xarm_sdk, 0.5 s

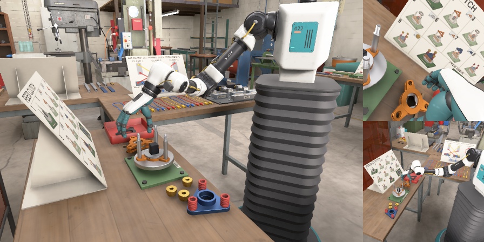R 484 -500 64, 0 0 -100, 77 -64 0, 75, tips 15 2 124, 21 92 126, 4 92 125, -12 93 122, -27 93 108. Base. Camera 1135 -44 373, -87 -38 -33, -40 92 1
arm.set_servo_cartesian([483.9, -499.8, 64.0, 180.0, -0.1, 50.5])
arm.set_gripper_position(667)
arm.move_thumb(15.1, 1.6, 124.1)
arm.move_index(20.9, 91.5, 125.5)
arm.move_middle(3.9, 92.3, 125.3)
arm.move_ring(-12.3, 92.5, 121.7)
arm.move_little(-27.1, 93.1, 107.8)
base.move(0.0, 0.0, 0.0)

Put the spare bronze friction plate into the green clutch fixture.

arm.set_servo_cartesian([483.6, -499.8, 33.0, 180.0, 0.0, 50.6])
arm.set_gripper_position(663)
arm.move_thumb(15.3, 1.9, 124.9)
arm.move_middle(4.0, 92.6, 125.5)
arm.move_ring(-12.4, 92.3, 121.8)
arm.move_little(-27.3, 94.1, 107.7)
base.move(0.2, 0.0, 0.0)
